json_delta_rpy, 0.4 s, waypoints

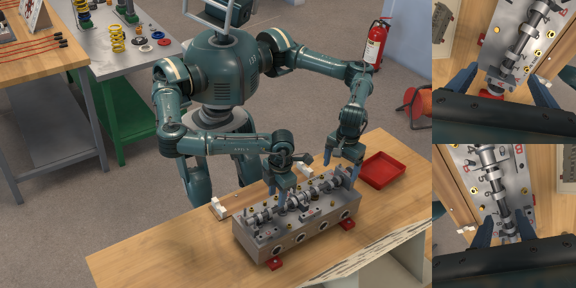R 519 -104 198, 0 0 -100, 100 -5 0, 40. L 529 135 201, 0 0 -100, -97 -24 0, 91. Base. Camera 1218 -696 1162, -67 37 -64, 50 87 -2

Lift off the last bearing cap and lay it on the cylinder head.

{"right": {"position": {"x": -3.1, "y": 2.6, "z": -18.1}, "rotation": {"roll": 0.2, "pitch": 0.2, "yaw": 3.2}}, "left": {"position": {"x": -13.0, "y": 43.6, "z": -0.1}, "rotation": {"roll": 0.0, "pitch": 0.6, "yaw": -13.3}}, "base": {"forward": -0.1, "left": -0.1, "turn_left": 0.0}}
